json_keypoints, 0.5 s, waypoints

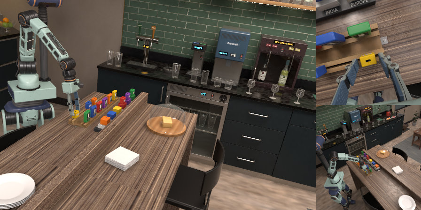R 475 155 72, 14 11 -98, 63 -78 0, 56. Base. Camera 2030 -442 842, -73 57 -39, 57 81 12
{"arm": {"points": [458.4, 141.5, 190.5, 451.4, 184.1, 72.3, 499.1, 125.1, 72.5]}, "base": [0.0, 0.0, 0.000]}

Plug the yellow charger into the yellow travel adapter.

{"arm": {"points": [457.9, 141.4, 187.1, 463.6, 168.5, 68.9, 486.2, 140.7, 69.1]}, "base": [0.0, 0.1, 0.000]}
